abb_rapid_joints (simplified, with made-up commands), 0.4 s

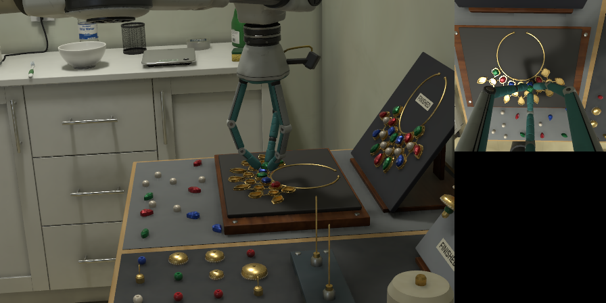R joints 101 22 -104 75 -82 80 -13, 605 -18 64, 0 0 -100, -43 -90 0, 15, tips 0 -13 199, 13 7 199, -12 7 200. Torso joints 292. Base. Camera 569 -1212 489, -2 95 -32, 100 1 -4
MoveAbsJ [101.0,21.9,-103.5,75.5,-81.6,80.5,-12.5], v10, fine, tool0;
g_MoveTo 14.6;
Set_thumb [0.0,-13.0,199.3];
Set_index [12.6,7.1,199.5];
Set_middle [-11.8,6.9,199.7];
Set_torso [291.7];
Set_base [0.0,0.0,0.0];

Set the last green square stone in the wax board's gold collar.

MoveAbsJ [99.6,23.4,-103.7,69.7,-82.2,80.2,-20.0], v150, fine, tool0;
g_MoveTo 11.7;
Set_thumb [0.0,-12.3,199.5];
Set_index [11.3,6.3,199.1];
Set_middle [-10.9,6.1,198.5];
